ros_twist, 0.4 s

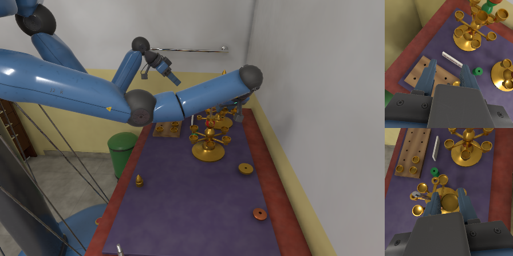R 712 -8 230, -3 67 -74, 100 5 0, 34. L 569 287 242, 66 11 -74, 16 -99 0, 46. Base. Camera 430 -691 596, 19 82 -54, 98 -21 2

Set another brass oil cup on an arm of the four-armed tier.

right_twist: {linear: {x: -0.001, y: -0.001, z: -0.011}, angular: {x: 0.00, y: 0.00, z: 0.00}}
right_gripper: {position: 0.000}
left_twist: {linear: {x: 0.000, y: 0.000, z: 0.000}, angular: {x: 0.00, y: 0.00, z: 0.00}}
left_gripper: {position: 0.046}
cmd_vel: {linear: {x: 0.000, y: 0.000}, angular: {z: 0.000}}
